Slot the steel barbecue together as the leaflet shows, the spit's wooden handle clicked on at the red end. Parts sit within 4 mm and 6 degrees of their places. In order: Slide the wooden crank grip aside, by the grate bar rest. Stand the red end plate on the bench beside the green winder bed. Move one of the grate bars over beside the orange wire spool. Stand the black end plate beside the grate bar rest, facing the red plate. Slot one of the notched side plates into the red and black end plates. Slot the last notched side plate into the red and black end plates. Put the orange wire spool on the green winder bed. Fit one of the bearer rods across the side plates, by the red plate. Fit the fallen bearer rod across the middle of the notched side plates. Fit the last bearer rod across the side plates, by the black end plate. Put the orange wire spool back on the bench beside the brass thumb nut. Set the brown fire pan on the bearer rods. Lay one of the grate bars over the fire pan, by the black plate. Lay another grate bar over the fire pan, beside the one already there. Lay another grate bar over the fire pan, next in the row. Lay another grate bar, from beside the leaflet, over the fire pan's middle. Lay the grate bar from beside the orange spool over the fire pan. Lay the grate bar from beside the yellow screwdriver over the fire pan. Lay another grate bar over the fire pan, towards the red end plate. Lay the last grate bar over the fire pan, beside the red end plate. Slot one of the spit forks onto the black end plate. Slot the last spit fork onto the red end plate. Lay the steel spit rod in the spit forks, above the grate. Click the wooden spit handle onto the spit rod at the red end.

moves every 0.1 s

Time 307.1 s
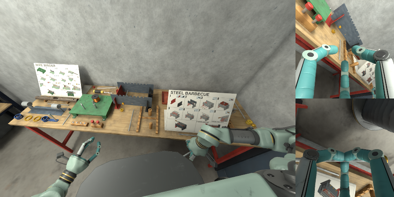C546 R563662296501600500400500508002t500493630i505502630m488506630e630586279 L425646305530509595503400508034t500525646i522488646m478487647e365597214

R458463515500497500500
R458463515500497500500
R457463515
R458464515500497500500
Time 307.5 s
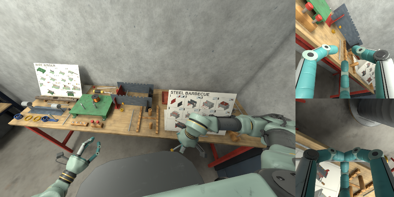C546 R548649302501600500400501505002t500493630i505502630m488506630e619590294 L425646305530509595503400508034t500525646i522488646m478487647e365597214

R458464515500497500500
R458464516500497500500
R458465518500497500500
R457467520500496500500
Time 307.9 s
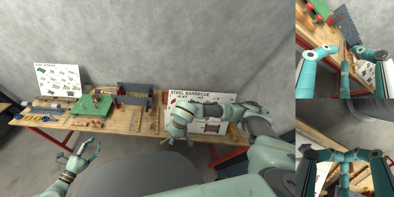C546 R533637308501600500400501501002t500493630i505502630m488506630e604589310 L425646305530509595503400508034t500525646i522488646m478487647e365597213

R458471524500494500500
R458475529500493501500 L502498500
R460481534500491501500 L509495503500502500500
R461487537500490501500 L518492508499503501500
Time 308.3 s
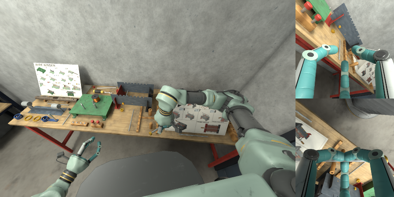C546 R519629319500600500400500492002t500493630i505502630m488506630e589583321 L427646306531509595503400508034t500525646i522488646m478487647e366597214

R464493541500489500500 L530487513498505501500
R466498544501488500500 L538484518497507502500
R468502546501487500500 L543482520497508502500
R469504546501487501500 L545482521496509502500
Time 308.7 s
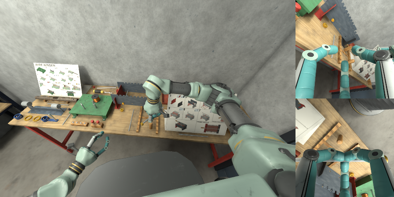C546 R506629335501600500403501477002t500493630i505502630m488506630e576579327 L439641312538513592506401511034t500525646i522488646m478487647e368601218

R470505546501487501500 L545481520496509501500
R471505545501487501500 L545481520497509501500
R475504539501489500500 L545481519497509502500
R481503530501491500500 L545482519497509502500
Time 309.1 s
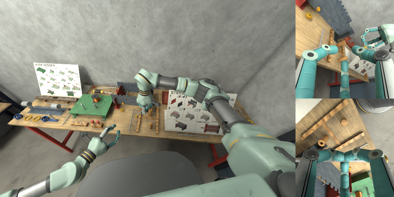C546 R496632350501600500407500463002t500493630i505502630m488506630e564576330 L455635319547517586509401515034t500525646i522488646m478487647e371606229

R489501518 L545482520496508502500
L544483519496508502500
L539484517497507502500
L531487513498506502500
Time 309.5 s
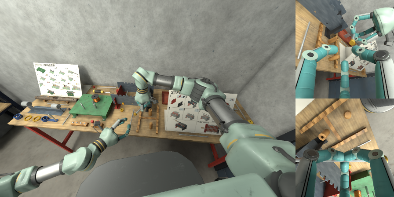C546 R494632353500600500408501460002t500493630i505502630m488506630e560575330 L470630326555521581512402518034t500525646i522488646m478487647e375607246

L519492507
L509496502499502500500
hold
hold
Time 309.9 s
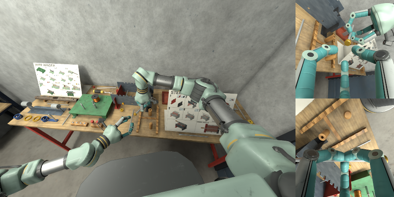C546 R494632353500600501408501460002t500493630i505502630m488506630e560575330 L473629327557522579513403518034t500525646i522488646m478487647e376607252

hold
L504499505
L508499510
L512499515
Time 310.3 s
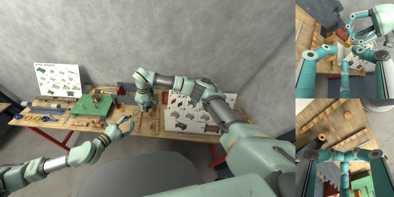C546 R494632353500600501408501460002t500493630i505502630m488506630e560575330 L475629329557522579513403518034t500525646i522488646m478487647e377607253

L512500515
L512500515
L511500513
L508499508
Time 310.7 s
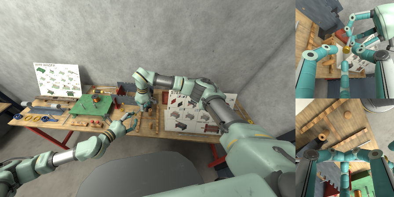C546 R494632353500600501408501460002t500493630i505502630m488506630e560575330 L478629334557522579513403518034t500525646i522488646m478487647e381609259

L504499504
hold
hold
hold
L505499504
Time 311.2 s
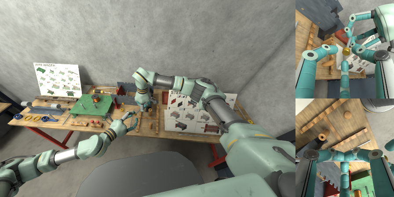C546 R494632353500600501408501460002t500493630i505502630m488506630e560575330 L479629335557522579513403518034t500525646i522488646m478487647e382609260

L508499509
L509499509
hold
hold
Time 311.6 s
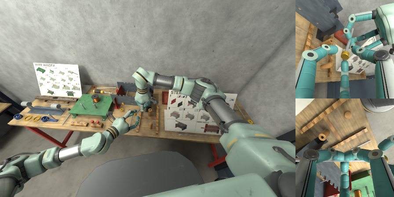C546 R494632353500600500408501461002t500493630i505502630m488506630e560575330 L481629338557523579513403518034t500525646i522488646m478487647e384609263

hold
hold
hold
Lt500497500i497502500m504502500
Lt500496500i496502500
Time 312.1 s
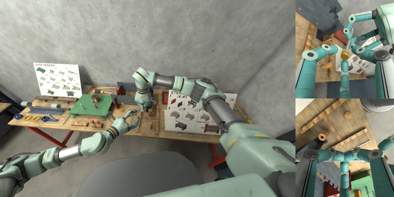C546 R494632353500600501408501460002t500493630i505502630m488506630e560575330 L481629338557522579513403518033t500524646i521488646m479488647e384609263

Lt500496500m505503500
Lt500496500i496502500m505503500
Lt500496500i496502500m505503500
Lt500496500i496502500m505503500
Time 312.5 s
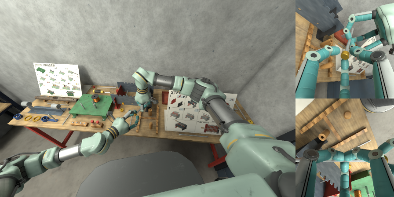C546 R494632353500600501408501460002t500493630i505502630m488506630e560575330 L481629338557522579513403518022t500519646i517490646m484491647e384609263

Lt500496500i496502500m505503500
Lt500496500i496502500m505503499
Lt500501500i496502500m501500499
Lt500494497i492505496m509506495
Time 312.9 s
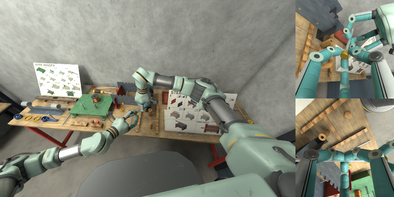C546 R494632353500600501408501461002t500493630i505502630m488506630e560575330 L481629338557522579513403518016t500517647i513492647m487492647e384609263

Lt500480489i476514483m526515482
Lt500473484i470517475m533519474
hold
Lm530518475
Lt500476485
Li471517476
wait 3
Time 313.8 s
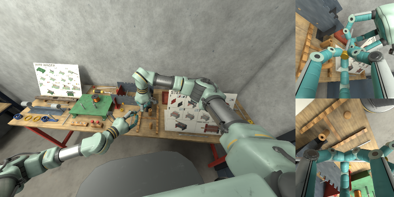C546 R494632353500600500408501461002t500493630i505502630m488507631e560575330 L481629338557522579513403518011t500515645i512493646m489494646e384609263

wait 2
Rt500515487i479489477m523487478
Rt500505495i490495490m513493490
Rt500492502i506504500m500500499
Rt500487503i512508502m494503502
Rt500487503i513510503m494504502 Lt500473483i467519471m533520471
Lt500476486i471517476m529518476
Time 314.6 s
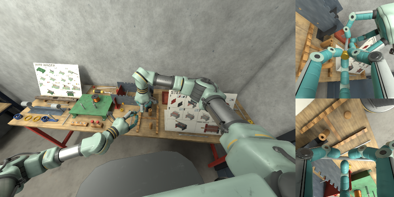C546 R494632353500600501408501461023t500480633i516509632m484509632e560575330 L481629338557523579513403519011t500515645i511493645m489494646e384609263

Rt500498500i504503501m498501501
Ri500500501 Lt500476485
R501497499i499499500
R501493499t500501500 Li473517478m530517476
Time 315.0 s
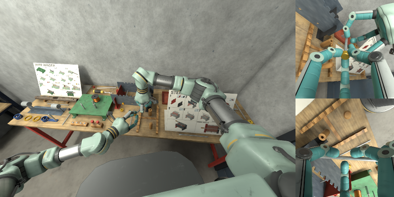C546 R494632353500600501408501460025t500479633i518510633m482510633e560575330 L481629338557523579513403519011t500515646i511493645m489495646e384609263

R501488499
R500482499
R500474499
R501466499
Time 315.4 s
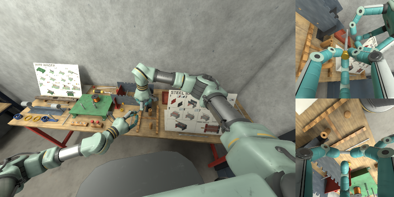C546 R494625353500600501408501460025t500480633i518510633m482510633e560572331 L481629338557523579513403519011t500515646i511493645m489494646e384609263

R501463498
R501467499
R501476499
R501487499
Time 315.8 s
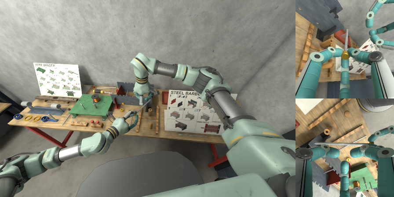C546 R494615353500600501408501461025t500480633i518510633m482510633e560564332 L481629338557523579513403518011t500515646i511493645m489494646e384609263

hold
hold
hold
L493505497502495500500
L484513495503490499500
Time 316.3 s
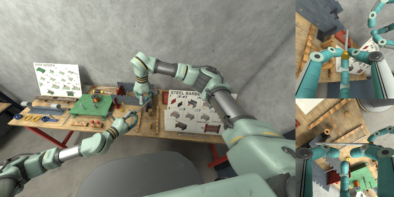C546 R494614353500600500408500461025t500480633i518510633m482510633e560563332 L480630338555522581513402518011t500515646i511493645m489494646e384610262

L474525492505484498500
L469532491506480498500t500475484i473518478
L470540491507479498500t500473483i472519476m532518474e521537452
L474545493506480498500t500470480i468521471m535520469
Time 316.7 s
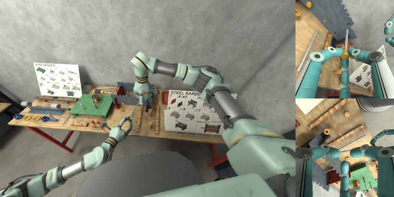C546 R494615353500600501408501460025t500480633i518510633m482510633e560564332 L469642336535515592506401514011t500515646i511494645m489494646e388622247

L479549496506483498500t500467476i465522466m537521463
L484550498505485498500t500470479i468520471m534520469
L489544499504488499500t500471480i469520472m534519470
L492534500503490499500t500475484i473518478m529517477
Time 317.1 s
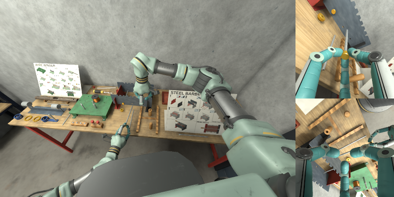C546 R494615354500600501408501460025t500480633i518510633m482510633e560564332 L462659336519509598502400509011t500515646i512494645m490494646e398632236

L496519500
L498508499
hold
hold
hold
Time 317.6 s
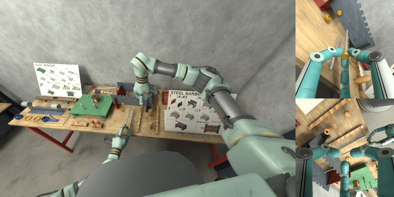C546 R494615353500600501408501460025t500480633i518510633m482510633e560564332 L461663336515508598501400508011t500515646i512494645m489494646e402634234

hold
hold
hold
L501497499
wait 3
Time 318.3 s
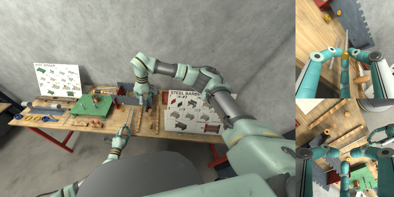C546 R494615353500600501408501460025t500480633i518510633m482510633e560564332 L461663336515508598501400508011t500515646i512494645m489494646e402634234

L501499505
L502498510
L503498514501499500500
L503498514
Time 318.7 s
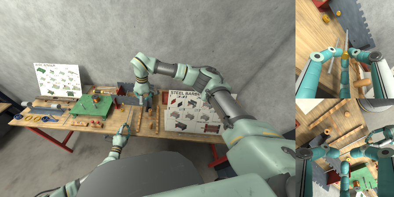C546 R494615354500600501408501460025t500480633i518510633m482510633e560564332 L462663339515508599501400508011t500515646i512494645m489494646e403635236

L503499509
hold
L501498500
hold
hold
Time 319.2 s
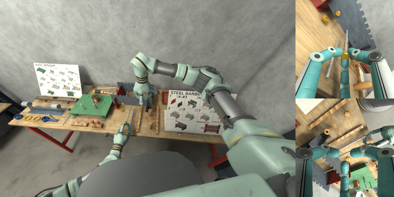C546 R494615353500600501408501460025t500480633i518510633m482510633e560564332 L462663341515508599501400508011t500515646i512494645m489494646e405635238

L501498502
L501497504
L502497506501501500500
L501498505
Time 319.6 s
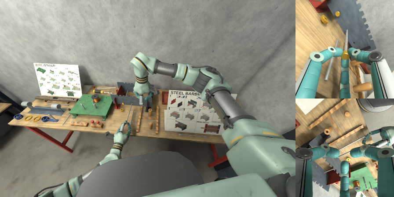C546 R494615353500600501408500460025t500480633i518510633m482510633e560564332 L462662343515507599501400507011t500515646i512494645m489494646e405635239

L502499505
L501499505
hold
hold
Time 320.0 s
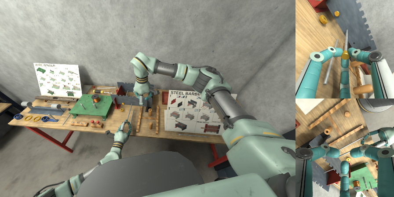C546 R494615353500600501408501460025t500480633i518510633m482510633e560564332 L463663345515507599501400507011t500515646i512494645m489494646e405635241

hold
L501498499t500474483i474518478m528517477
hold
L501498500
L501498507
L502498515
L504498526
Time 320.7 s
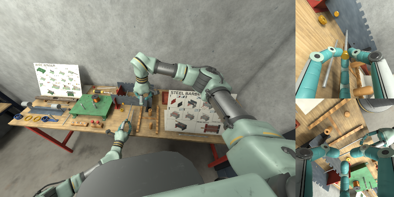C546 R494615353500600501408501460025t500480633i518510633m482510633e560564332 L463662347515507599501400507011t500515646i512494645m489494646e406635243

L505499534
L506498539
L505499540
L505498539e516494535
